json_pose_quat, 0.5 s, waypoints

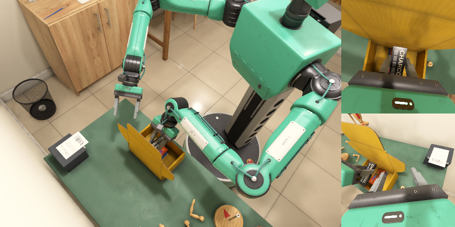R 674 -113 197, 49 65 -59, 80 -60 1, 74. L 607 38 124, 50 16 -85, 31 -95 0, 39. Base. Camera 810 404 1034, -31 -44 -84, -87 48 7
{"right": {"position": [0.674, -0.113, 0.197], "rotation": [0.202, -0.795, -0.400, -0.408], "gripper": 0.074}, "left": {"position": [0.607, 0.038, 0.124], "rotation": [0.044, -0.950, -0.151, -0.271], "gripper": 0.039}, "base": [0.000, 0.000, 0.000]}

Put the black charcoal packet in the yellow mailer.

{"right": {"rotation": [0.200, -0.798, -0.399, -0.406]}, "left": {"position": [0.618, 0.041, 0.058], "rotation": [0.040, -0.951, -0.150, -0.269], "gripper": 0.037}}
